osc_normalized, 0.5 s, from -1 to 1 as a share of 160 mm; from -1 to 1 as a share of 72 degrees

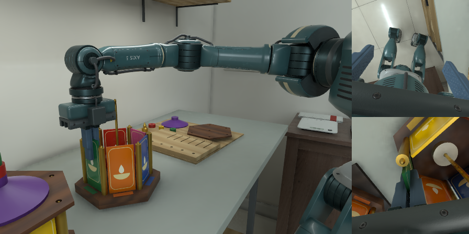R 584 -348 112, 0 2 -100, -94 -33 -1, 2. L 352 26 451, 0 0 -100, 0 -100 0, 110. Base. Camera 677 224 345, -46 -85 -26, -88 48 1

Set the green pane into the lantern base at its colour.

[-0.016, -0.004, -0.002, 0.000, 0.000, 0.000, 1.00, 0.000, 0.000, 0.000, 0.000, 0.000, 0.000, -1.00, 0.000, 0.000, 0.000]
